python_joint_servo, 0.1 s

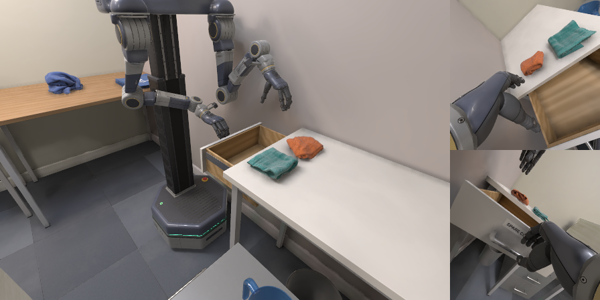R joints 6 -27 -70 80 -101 -65 101, 250 75 795, 53 1 -85, 85 1 53, 29, tips 15 25 124, 21 68 125, 4 70 125, -13 70 121, -27 71 110. L joints -2 13 5 126 1 -101 -2, 426 203 982, 0 0 -100, -100 0 0, 96, tips 15 12 123, 21 -105 124, 4 -106 125, -13 -107 122, -28 -104 102. Torso joints 629. Base. Camera 942 -556 1313, -62 57 -54, 67 74 1
right.servo_j([0.099, -0.469, -1.217, 1.399, -1.770, -1.142, 1.763])
right.gripper.move(0.029)
right.move_thumb(0.015, 0.025, 0.124)
right.move_index(0.021, 0.068, 0.125)
right.move_middle(0.004, 0.070, 0.125)
right.move_ring(-0.013, 0.070, 0.121)
right.move_little(-0.027, 0.071, 0.110)
left.servo_j([-0.040, 0.222, 0.083, 2.191, 0.013, -1.765, -0.041])
left.gripper.move(0.096)
left.move_thumb(0.015, 0.012, 0.123)
left.move_index(0.021, -0.105, 0.124)
left.move_middle(0.004, -0.106, 0.125)
left.move_ring(-0.013, -0.107, 0.122)
left.move_little(-0.028, -0.104, 0.102)
torso.move(0.629)
base.move(0.000, 0.000, 0.000)

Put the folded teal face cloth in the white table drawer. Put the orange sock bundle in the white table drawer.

right.servo_j([-0.014, -0.543, -1.094, 1.616, -1.694, -1.026, 1.546])
right.gripper.move(0.037)
right.move_thumb(0.015, 0.021, 0.124)
right.move_index(0.021, 0.073, 0.125)
right.move_middle(0.004, 0.073, 0.126)
right.move_ring(-0.013, 0.073, 0.121)
right.move_little(-0.027, 0.076, 0.110)
left.servo_j([-0.040, 0.223, 0.083, 2.191, 0.013, -1.765, -0.041])
left.move_index(0.021, -0.106, 0.124)
